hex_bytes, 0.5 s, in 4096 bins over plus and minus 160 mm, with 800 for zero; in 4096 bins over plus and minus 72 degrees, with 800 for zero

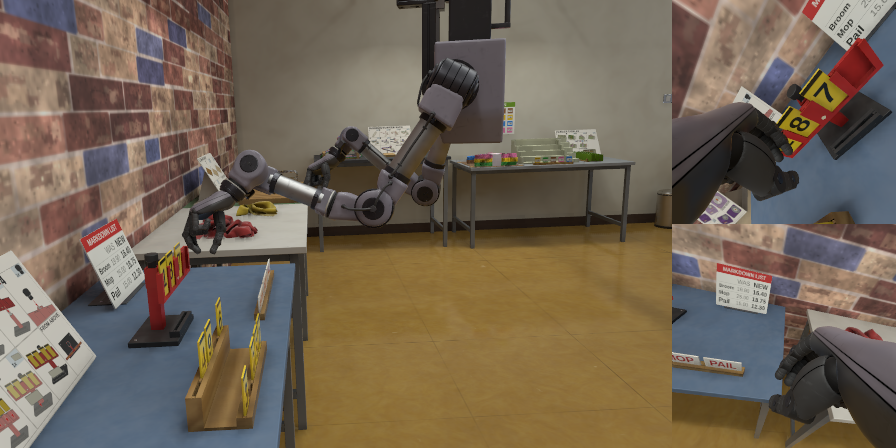R -75 287 1915, -8 93 -37, -97 1 23, 20, tips 15 29 125, 22 64 125, 5 64 125, -11 40 66, -27 38 59. L -322 321 1298, -4 94 -34, 100 6 6, 20, tips 15 -29 124, 22 -65 125, 5 -65 125, -11 -40 66, -27 -38 59. Base. Camera 551, -1 21 98, 100 3 0

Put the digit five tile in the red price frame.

800800800800800800CA38008008008008008008008008008008008008008008003ADBFBC5981480180FC9E800800800800800800800800800800800800800800800800800800
